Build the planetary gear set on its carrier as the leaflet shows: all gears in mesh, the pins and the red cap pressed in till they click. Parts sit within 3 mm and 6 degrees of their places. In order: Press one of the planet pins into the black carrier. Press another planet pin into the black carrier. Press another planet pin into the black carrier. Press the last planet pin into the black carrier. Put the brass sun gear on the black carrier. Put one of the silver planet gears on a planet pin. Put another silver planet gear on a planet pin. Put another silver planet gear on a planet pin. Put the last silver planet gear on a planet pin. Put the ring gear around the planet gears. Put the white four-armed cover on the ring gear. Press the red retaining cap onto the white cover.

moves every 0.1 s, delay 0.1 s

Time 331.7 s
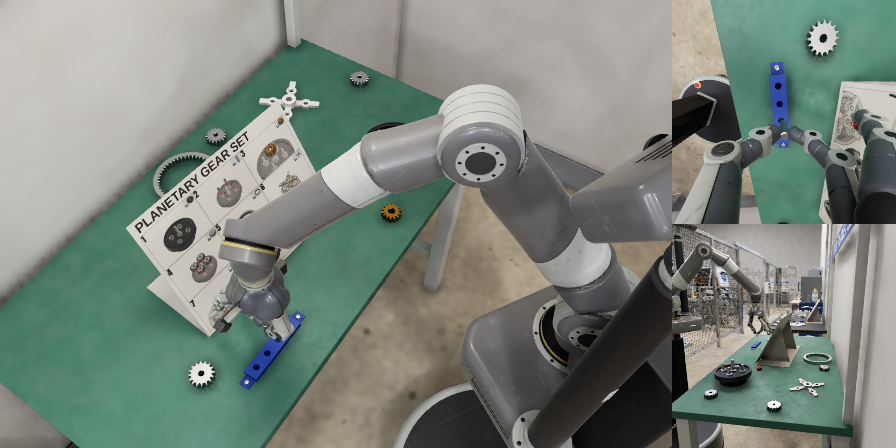C555 R468771387499600500424499565007t500484676i530598674m500515678r470599675e547642385

R524486544r500499500
R524487544r500497501
R524487544
R525488544r500497501
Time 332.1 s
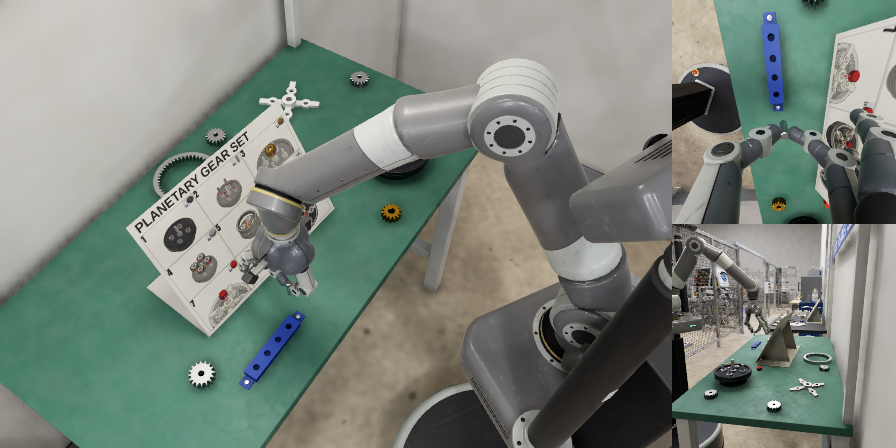C555 R478765407499600500424499565007t500484676i530594676m500515678r470597675e557637391

R524488544
R524488544
R524488544
R524488544
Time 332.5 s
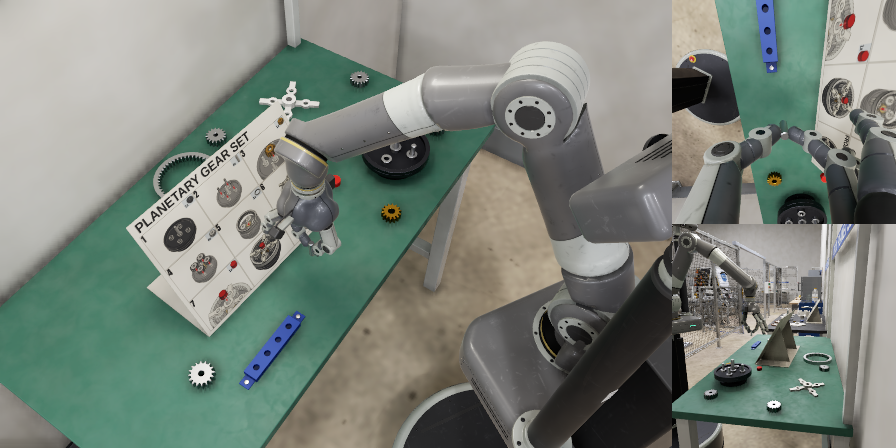C555 R489760426499600500424500565007t500484676i530594676m500515678r470595676e565634395

R524487545
R524488544
R524488544
R524488544
